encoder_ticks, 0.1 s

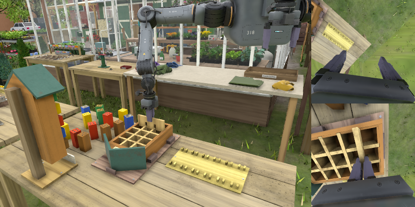R joints 70 103 -124 105 -37 -7 27, 157 -583 132, 0 0 -100, -87 50 0, 10. L joints 144 4 -110 117 -50 40 -152, 318 -40 527, 0 0 -100, 0 100 0, 94. Torso joints 734. Base. Camera 1220 -489 657, -92 -5 -38, -4 100 -5
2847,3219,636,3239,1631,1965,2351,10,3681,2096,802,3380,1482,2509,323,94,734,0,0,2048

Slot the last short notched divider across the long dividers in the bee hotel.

2839,3195,615,3221,1662,1968,2358,0,3681,2097,802,3380,1482,2509,323,94,734,0,0,2048
